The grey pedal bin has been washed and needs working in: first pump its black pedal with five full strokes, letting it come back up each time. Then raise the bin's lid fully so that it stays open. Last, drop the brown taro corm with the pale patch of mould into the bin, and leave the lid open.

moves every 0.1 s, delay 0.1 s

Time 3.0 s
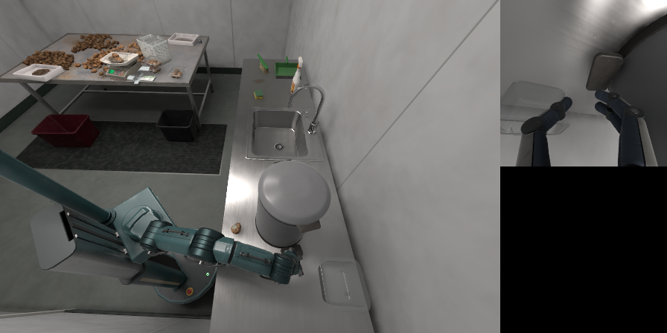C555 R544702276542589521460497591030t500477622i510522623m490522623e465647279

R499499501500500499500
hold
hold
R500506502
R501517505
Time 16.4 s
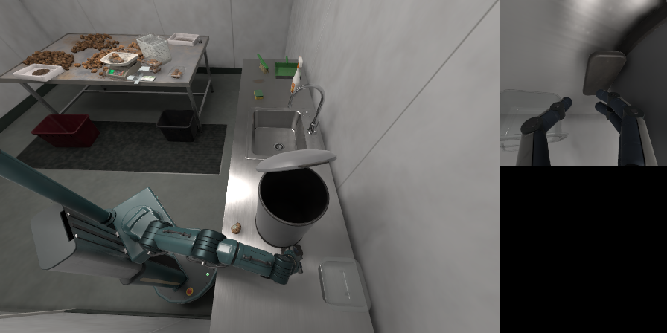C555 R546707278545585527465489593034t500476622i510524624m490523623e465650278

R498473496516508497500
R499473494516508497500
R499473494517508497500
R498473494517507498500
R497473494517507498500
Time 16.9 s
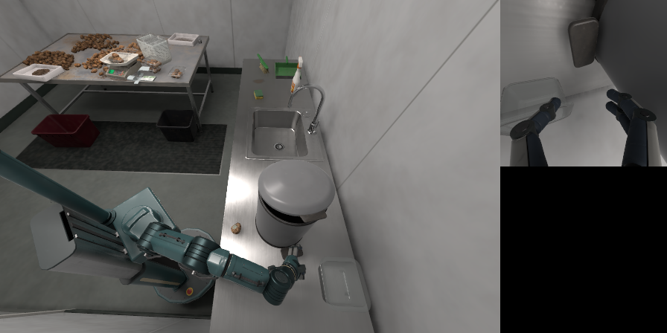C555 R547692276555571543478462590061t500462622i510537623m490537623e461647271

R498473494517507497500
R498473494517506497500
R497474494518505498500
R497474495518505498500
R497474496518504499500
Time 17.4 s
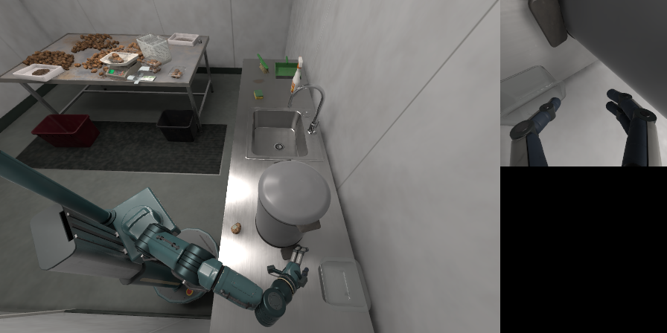C555 R546677272564552557486435575061t500461622i510538623m490537623e458646266

R497474497518503499500
R498475498518503499500
R497475500518502499500
R497475502519501499500
R497475503519501500500
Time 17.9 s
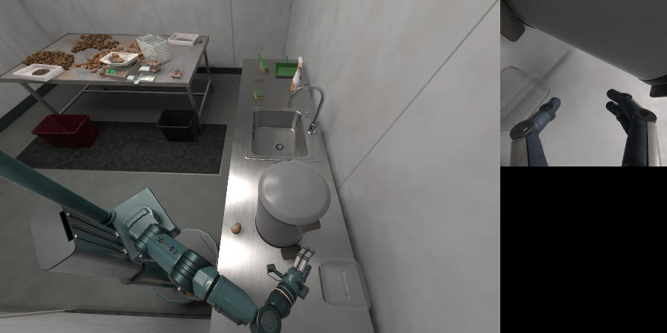C555 R545662271569529567489414549061t500461622i510538623m490537623e456646262

R497476506518500500500
R497477509518499500500
R497478513518497501500
R498479517518496502500
R498482518516496502500e501500503
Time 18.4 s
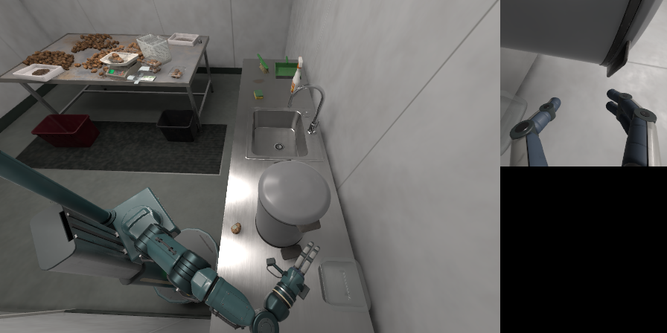C555 R544648274568505573490402516061t500461622i510538623m490537623e456646262

R498486517513496501500
R498489514510497501500
R499493512507498501500
R499496509
R498498504501499500500
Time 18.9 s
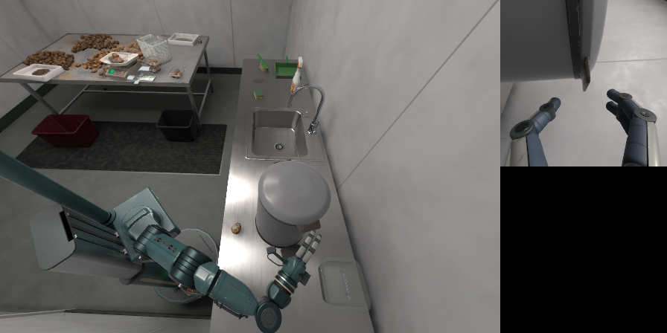C555 R544641282563489577493401492061t500461622i510538623m490537623e456645265

hold
hold
hold
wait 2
R498499502
hold
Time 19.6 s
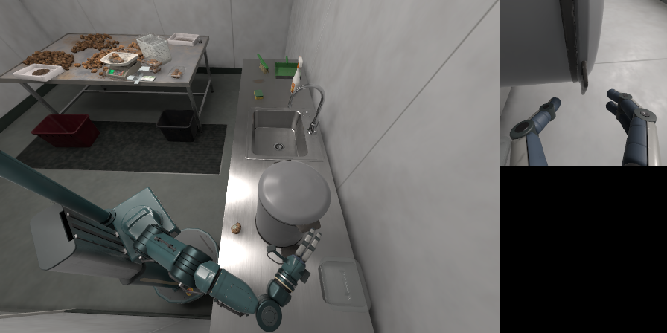C555 R544641283562489577493401491061t500461622i510538623m490537623e456644265

hold
R498499502
R496494508
R495488512
R496484511
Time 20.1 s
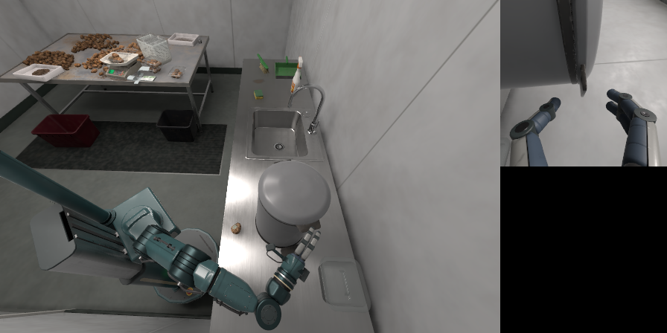C555 R543639284562488577493401491061t500461622i510538623m490537623e455642266

R497483507
R498482504500500499500
R498480502501501497500
R497474503501501496500
R496468506501501495500
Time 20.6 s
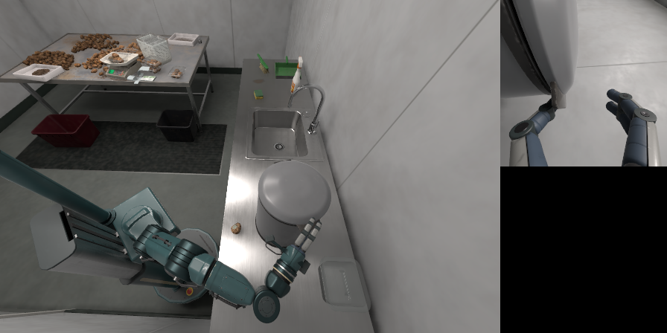C555 R542630287563487577491401491063t500460622i510538623m490537623e454638268

R495462509502501494500t500502500
R494458512503501493500t500503501
R493458515502501494500
R493459518502501494500
R493460520502501494500t500503500
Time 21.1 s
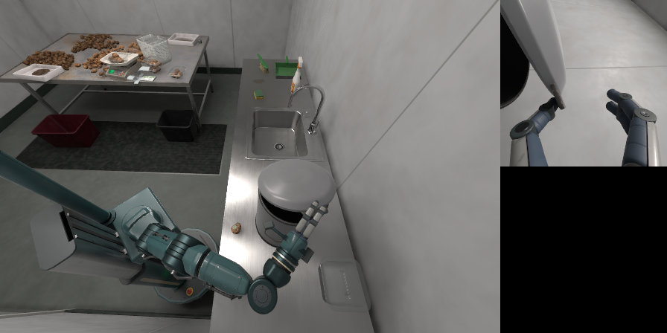C555 R540609292562478575480403488062t500461622i510538623m490537623e452634272

R492462523502501495500
R491464525502501496500
R491465527502501496500
R491468530502500496500
R490470532502500496500
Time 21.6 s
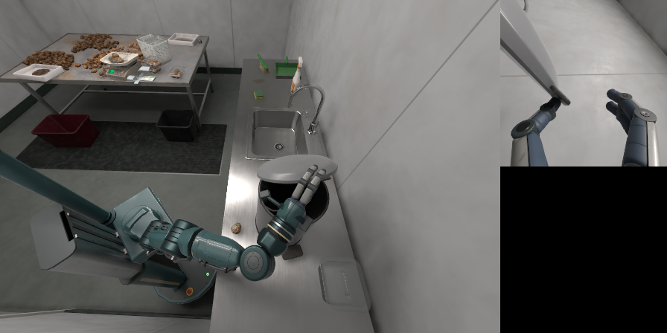C555 R536588305561470573472405486061t500462622i510538623m490537623e451629280

R490472535502500497500
R489475537501500497500
R489479539501499498500
R489481540501499498500
R489484541501499499500
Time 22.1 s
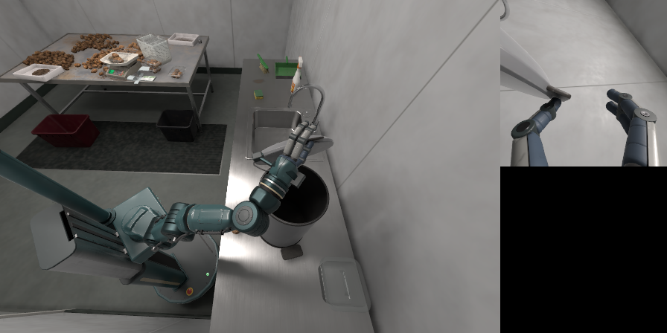C555 R531574324559465573467407483061t500462622i510538623m490537623e450625291

R489488541501499499500
R490492537501499499500t500500499
R491494532501499500500
R492497526
R493499521500499500500
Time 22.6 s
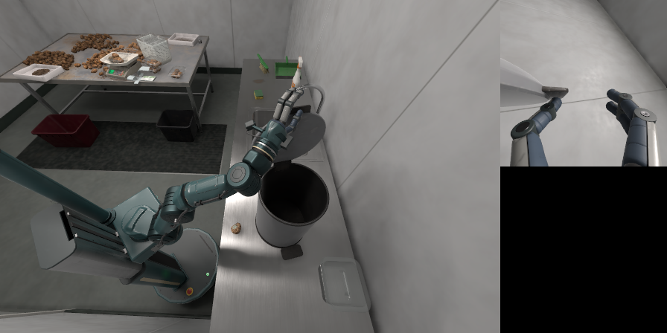C555 R526568345557463573466408481060t500463622i510538623m490537623e447622302

R494499515t500499500
R496499510500499500500t500499501
R497499505
hold
hold
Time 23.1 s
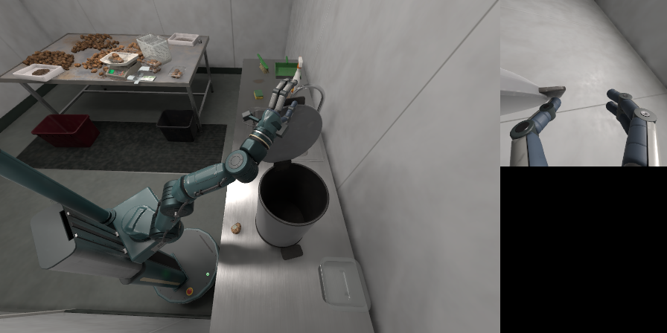C555 R525568353556463574466408480061t500462622i510538623m490537623e445621305

hold
hold
hold
R498499499
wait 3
R496506495499499503500t500494500i500506500m500506500
R493513489497498507500
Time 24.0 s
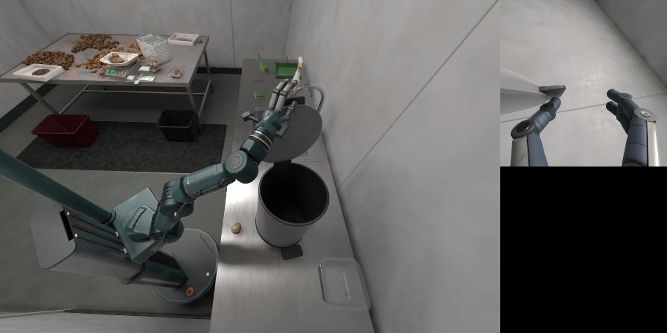C555 R525568353556463574466408480061t500461622i510538623m490537623e445621305

R488520482494497512500
R485526480492496515500
R482529481492496516500
R480530483492496516500
R478531485491496516500
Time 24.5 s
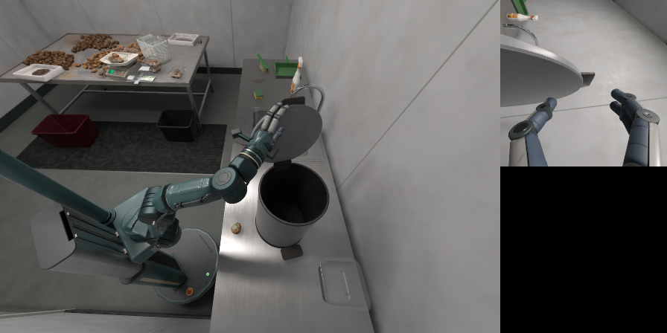C555 R518582343558487581492401490073t500456622i510543623m490543623e435617298

R478531486491497517500
R478531488492498517500
R477532489491498516500
R477532490491498516500
R478532491491498517500
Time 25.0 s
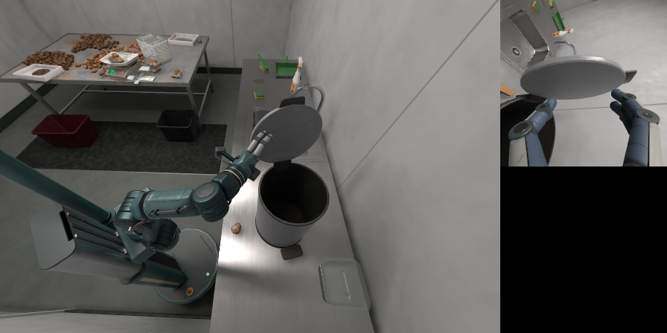C555 R507599336554515583520402504073t500456622i510543623m490543623e424615293

R478533492491499517500e489500494
R479533493491499516500e489500495
R479533492491499516500
R480534493490500516500
R482535494490501516500
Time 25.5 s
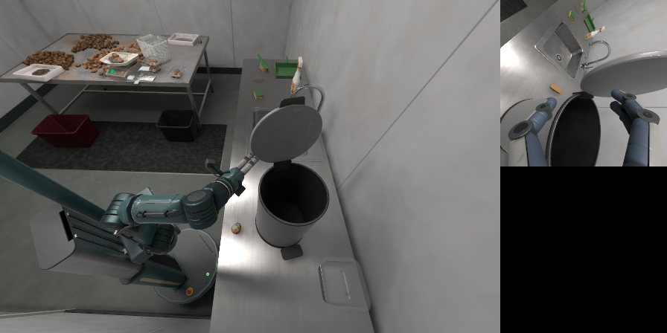C555 R494620331542546578552417521073t500456622i510543623m490543623e417614291

R483535494490502516500
R484536493490502516500
R486536492490503516500
R488537492489503515500
R489538492489504514500
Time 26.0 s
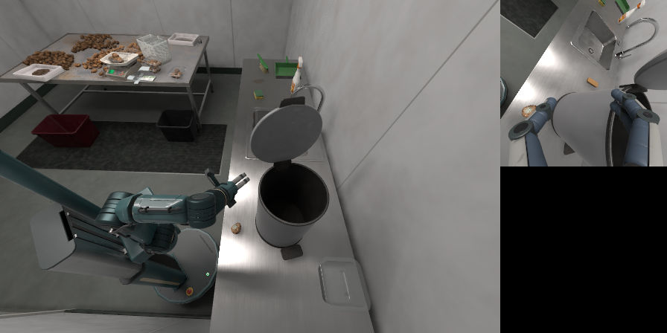C555 R486639327529568568573439530073t500456622i510543623m490543623e414614292

R491539492489505514500
R492539491488505514500
R494541491488506513500
R496542490488507512500
R498543489487507512500
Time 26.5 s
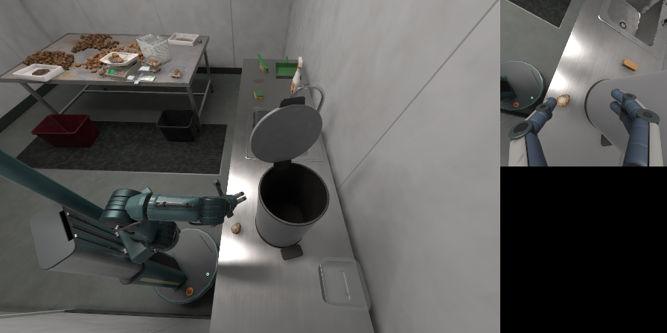C555 R481661321513586549589468532073t500456622i510543623m490543623e416614294

R500544488487508511500
R501546487487509509500
R502546487486509508500
R503539489488507506500
R503531491491506503500
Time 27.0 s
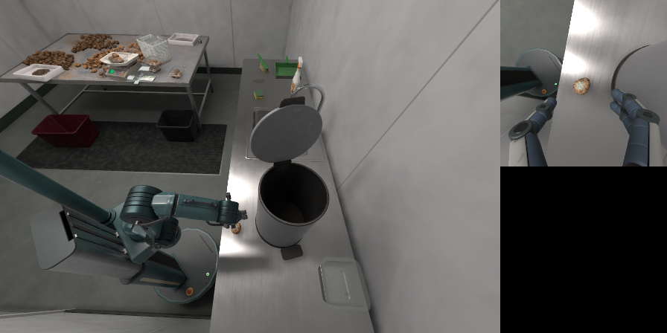C555 R481689313500597524598495521073t500456622i510543623m490543623e426615297

R502521493493505502500
R501513495495503501500
R500506498
hold
hold
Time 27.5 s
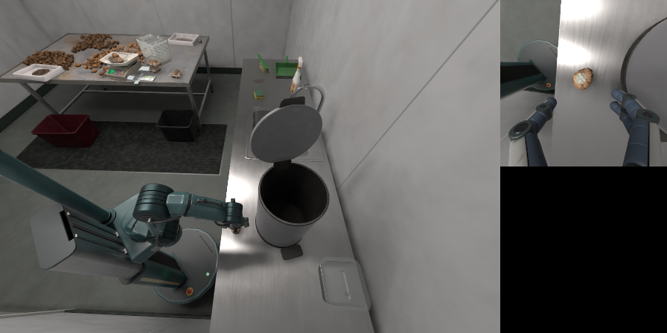C555 R482698310498599515599500515073t500456622i510543623m490543623e432616299

hold
hold
R500500500
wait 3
R498504502499505500500
R497510504497509500500
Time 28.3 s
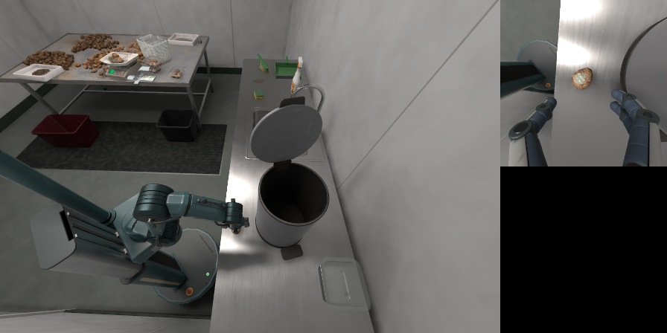C555 R482699310498599515599500514073t500456622i510543623m490543623e432616299

R497515505496512500500
R497519505496514500500
R497527505497512500500
R497534505498509499500
R498531504499505499500
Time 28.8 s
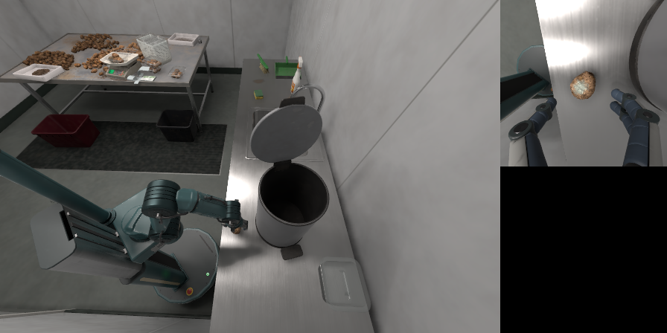C555 R481708312500600509600500494073t500456622i510543623m490543623e436617303

R499523502t500506500i500496500m500495500
R499516501t500513500i500488500m500488500
R499511501500500500500i500488500m500488500
R499506501i500488500m500488500
R499503500t500504500i500489500m500489500
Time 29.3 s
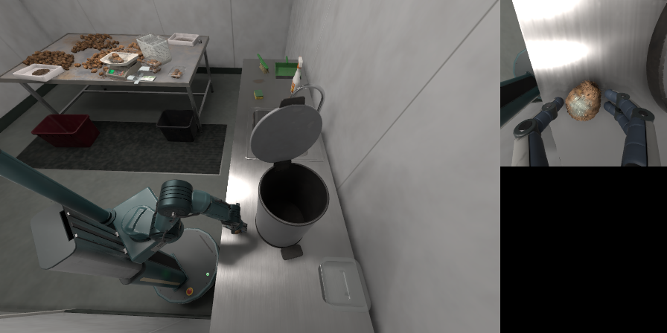C555 R481721313501600508599500489052t500467623i510533623m490533623e444620305

R499501500t500503500i500495500m500495500
Rt500505500i500495500m500495500
Rt500503499i500498500m500499500
Rt500508498i500494499m500495499
Rt500513497i500490498m500492498
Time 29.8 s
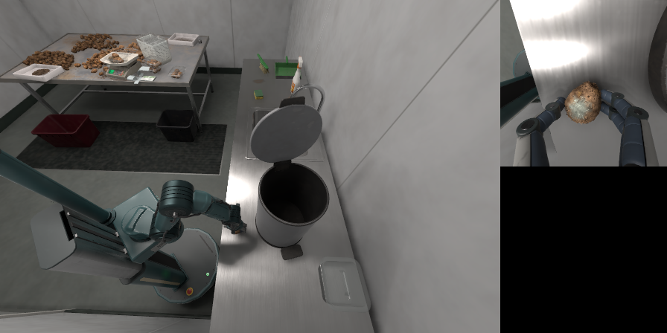C555 R481722313501600508599500489043t500469623i510528623m490526623e444621305

Ri500489498m500491498
Rt500513497i500487497m500490498
hold
hold
R502490498500502500500
R505479494501504499500
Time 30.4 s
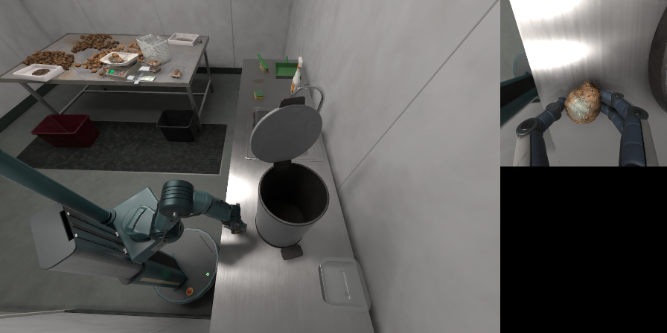C555 R481721313501600508599500489040t500471622i510527623m490525623e444621305

R507466489502506498500
R507455485502508497500e473490486
R506451484502509496500
R505451483502509496500
R504451484502508495500
